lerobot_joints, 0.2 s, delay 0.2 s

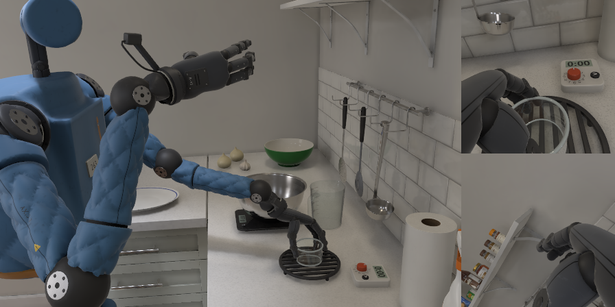R joints 36 40 2 137 -119 54 -72, 430 -179 647, 22 96 16, 97 -23 6, 96, tips 17 -13 122, 29 106 124, 6 107 125, -18 107 121. L joints 43 -1 -31 42 9 -37 55, 667 68 58, 15 -42 -89, -95 -32 0, 72, tips 16 -5 124, 28 -93 125, 6 -94 125, -16 -89 121. Torso joints 588. Camera 418 -1027 702, 3 96 -29, 100 -5 -5
{"right_j1.pos": 36.5, "right_j2.pos": 39.8, "right_j3.pos": 1.6, "right_j4.pos": 136.9, "right_j5.pos": -119.4, "right_j6.pos": 53.7, "right_j7.pos": -71.8, "right_grip.pos": 100, "right_thumb_x.pos": 16.8, "right_thumb_y.pos": -12.7, "right_thumb_z.pos": 121.9, "right_index_x.pos": 29.1, "right_index_y.pos": 105.9, "right_index_z.pos": 123.5, "right_middle_x.pos": 5.6, "right_middle_y.pos": 107.0, "right_middle_z.pos": 124.6, "right_ring_x.pos": -18.0, "right_ring_y.pos": 106.8, "right_ring_z.pos": 121.1, "left_j1.pos": 42.8, "left_j2.pos": -1.2, "left_j3.pos": -31.1, "left_j4.pos": 42.3, "left_j5.pos": 8.7, "left_j6.pos": -37.3, "left_j7.pos": 55.3, "left_grip.pos": 75, "left_thumb_x.pos": 15.7, "left_thumb_y.pos": -5.2, "left_thumb_z.pos": 123.7, "left_index_x.pos": 27.8, "left_index_y.pos": -93.2, "left_index_z.pos": 125.0, "left_middle_x.pos": 5.6, "left_middle_y.pos": -94.4, "left_middle_z.pos": 124.6, "left_ring_x.pos": -16.3, "left_ring_y.pos": -88.8, "left_ring_z.pos": 120.9, "t1.pos": 587.8}

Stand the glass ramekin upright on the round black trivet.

{"right_j1.pos": 36.5, "right_j2.pos": 39.8, "right_j3.pos": 1.5, "right_j4.pos": 136.8, "right_j5.pos": -119.4, "right_j6.pos": 53.7, "right_j7.pos": -71.9, "right_grip.pos": 100, "right_thumb_x.pos": 16.8, "right_thumb_y.pos": -12.7, "right_thumb_z.pos": 121.9, "right_index_x.pos": 29.1, "right_index_y.pos": 105.9, "right_index_z.pos": 123.5, "right_middle_x.pos": 5.6, "right_middle_y.pos": 107.0, "right_middle_z.pos": 124.6, "right_ring_x.pos": -18.0, "right_ring_y.pos": 106.8, "right_ring_z.pos": 121.1, "left_j1.pos": 43.3, "left_j2.pos": -1.7, "left_j3.pos": -31.0, "left_j4.pos": 40.1, "left_j5.pos": 8.7, "left_j6.pos": -35.9, "left_j7.pos": 55.0, "left_grip.pos": 60, "left_thumb_x.pos": 17.7, "left_thumb_y.pos": -19.2, "left_thumb_z.pos": 123.2, "left_index_x.pos": 27.3, "left_index_y.pos": -86.3, "left_index_z.pos": 125.5, "left_middle_x.pos": 5.6, "left_middle_y.pos": -88.8, "left_middle_z.pos": 124.6, "left_ring_x.pos": -16.5, "left_ring_y.pos": -88.6, "left_ring_z.pos": 120.9, "t1.pos": 587.7}
